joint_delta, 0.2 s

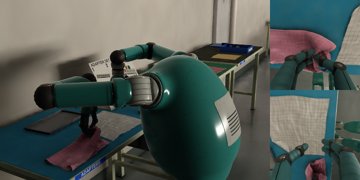R joints 105 56 -68 125 97 -92 -89, 375 -89 936, 0 0 -100, -100 -2 0, 36, tips 0 -27 146, 12 26 146, -12 26 146. L joints 94 61 -71 126 -93 90 -3, 385 138 868, 0 4 -100, 1 -100 -4, 0, tips 0 5 141, 12 -6 144, -12 -7 144. Torso joints 424. Base. Camera -561 1276 1481, 50 -82 -28, -85 -52 -2

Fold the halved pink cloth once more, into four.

R500500500500500500500501t500500500i500501500m500501500 L498494497497496499503500t500486493i500512495m500512495 B500500500
